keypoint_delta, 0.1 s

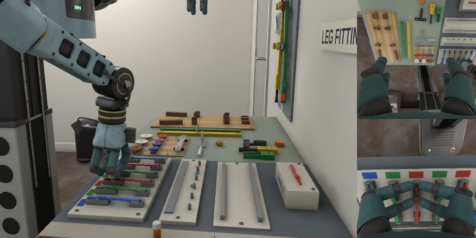R -157 302 720, -8 100 2, 15 0 99, 8, tips 19 -12 109, 19 12 109, -19 12 109, -19 -12 109. L 59 -93 1083, 0 100 0, -13 0 -99, 112, tips 19 66 131, 19 -66 131, -19 -66 131, -19 66 131. Base. Camera 316, 0 23 97, 100 1 0

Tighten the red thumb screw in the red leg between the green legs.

R501502494517499495487499481t500500500i500500500m500500500r500500500 L500500500 B500500500
